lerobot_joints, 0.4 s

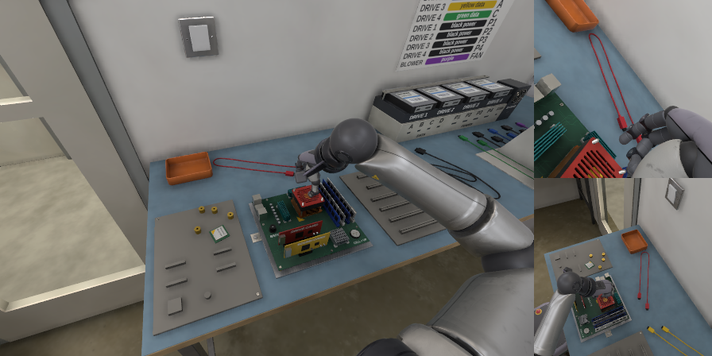R joints 153 95 50 124 75 84 -139, 424 -323 94, 0 0 -100, 98 -20 0, 32, tips 15 11 101, 14 72 104, 4 39 82, -9 32 70. Torso joints 653. Base. Head -30 42. Camera 122 -44 477, 64 -37 -67, -50 -87 0
{"j1.pos": 153.0, "j2.pos": 94.7, "j3.pos": 50.2, "j4.pos": 124.4, "j5.pos": 74.8, "j6.pos": 84.1, "j7.pos": -138.8, "grip.pos": 39, "thumb_x.pos": 15.0, "thumb_y.pos": 11.0, "thumb_z.pos": 101.2, "index_x.pos": 13.7, "index_y.pos": 72.1, "index_z.pos": 103.8, "middle_x.pos": 4.4, "middle_y.pos": 38.6, "middle_z.pos": 82.4, "ring_x.pos": -8.5, "ring_y.pos": 31.8, "ring_z.pos": 69.7, "t1.pos": 653.0, "forward.pos": 0.0, "left.pos": 0.0, "turn_left.pos": 0.0, "pan.pos": -30.1, "tilt.pos": 42.0}

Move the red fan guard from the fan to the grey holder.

{"j1.pos": 153.0, "j2.pos": 94.7, "j3.pos": 50.2, "j4.pos": 124.4, "j5.pos": 74.8, "j6.pos": 84.1, "j7.pos": -138.8, "grip.pos": 100, "thumb_x.pos": 12.7, "thumb_y.pos": -9.9, "thumb_z.pos": 103.6, "index_x.pos": 17.7, "index_y.pos": 88.1, "index_z.pos": 103.8, "middle_x.pos": 3.2, "middle_y.pos": 89.6, "middle_z.pos": 105.4, "ring_x.pos": -10.1, "ring_y.pos": 88.1, "ring_z.pos": 102.4, "t1.pos": 653.0, "forward.pos": -0.1, "left.pos": -0.1, "turn_left.pos": 0.0, "pan.pos": -30.2, "tilt.pos": 42.0}
